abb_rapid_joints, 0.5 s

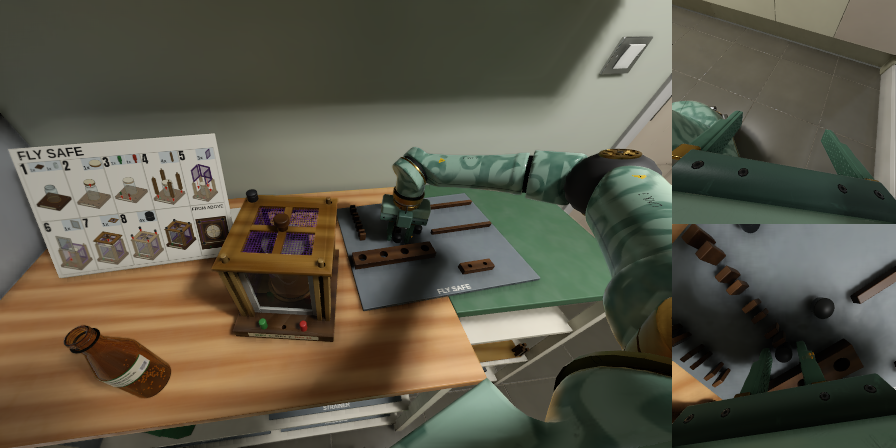R joints 83 61 -94 89 -122 87 42, 493 -396 846, 0 0 -100, -62 -78 0, 35. L joints -5 26 -55 40 70 -64 17, -97 336 468, -71 -1 -71, 12 98 -13, 110. Torso joints 311. Base. Head -27 44. Camera 150 -37 1351, 64 -32 -70, -45 -89 0
T_ROB_R: MoveAbsJ [83.3,61.4,-94.2,88.9,-122.3,86.7,42.1], vmax, fine, tool0;
T_ROB_R: g_MoveTo 35.0;
T_ROB_L: MoveAbsJ [-5.0,25.5,-54.7,40.0,69.9,-63.7,17.2], vmax, fine, tool0;
T_ROB_L: g_MoveTo 110.0;
Set_torso [311.2];
Set_base [0.0,0.0,0.0];
Set_head [-26.6,44.3];

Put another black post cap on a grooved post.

T_ROB_R: MoveAbsJ [83.3,61.3,-94.2,88.6,-122.3,86.6,42.0], vmax, fine, tool0;
T_ROB_R: g_MoveTo 0.0;
Set_base [0.1,0.0,0.0];
